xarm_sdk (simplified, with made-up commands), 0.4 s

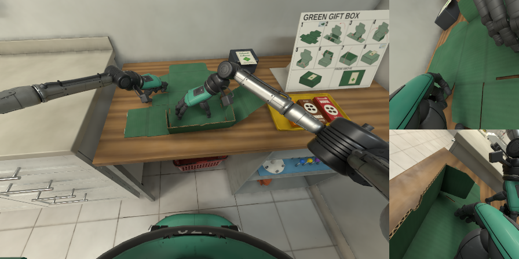R 514 1 15, 1 3 -100, -6 100 3, 96, tips 16 -12 122, 21 105 124, 4 108 125, -13 107 122, -28 104 102. L 640 169 6, 24 6 -97, -70 71 -12, 36, tips 15 -11 111, 15 -81 111, 6 -44 74, -10 -40 66, -22 -39 60. Base. Head 0 49. Camera 121 -1 480, 58 0 -82, 0 -100 0
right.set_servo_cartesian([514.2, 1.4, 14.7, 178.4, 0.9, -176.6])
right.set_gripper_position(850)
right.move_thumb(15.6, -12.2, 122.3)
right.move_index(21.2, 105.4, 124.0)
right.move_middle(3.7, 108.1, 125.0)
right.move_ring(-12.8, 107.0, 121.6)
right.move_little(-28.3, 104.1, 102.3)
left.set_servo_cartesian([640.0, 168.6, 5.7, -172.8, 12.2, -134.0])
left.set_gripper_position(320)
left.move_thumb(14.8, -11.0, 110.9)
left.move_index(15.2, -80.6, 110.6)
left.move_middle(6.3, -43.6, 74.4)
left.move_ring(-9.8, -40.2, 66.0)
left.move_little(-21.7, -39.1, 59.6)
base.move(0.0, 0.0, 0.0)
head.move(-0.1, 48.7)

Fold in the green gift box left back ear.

right.set_servo_cartesian([513.5, 0.5, -1.0, 180.2, 0.0, -176.7])
right.set_gripper_position(787)
right.move_thumb(16.0, -7.2, 123.2)
right.move_middle(2.8, 107.1, 127.0)
right.move_ring(-12.8, 107.2, 121.6)
right.move_little(-28.0, 103.7, 103.2)
left.set_servo_cartesian([643.2, 154.1, 39.8, -172.3, 11.9, -133.9])
left.set_gripper_position(303)
left.move_thumb(19.5, -12.7, 109.2)
left.move_index(15.1, -80.6, 110.6)
left.move_middle(6.3, -43.7, 74.5)
left.move_ring(-9.9, -40.2, 65.8)
left.move_little(-21.5, -39.1, 59.7)
base.move(0.1, -0.1, 0.0)
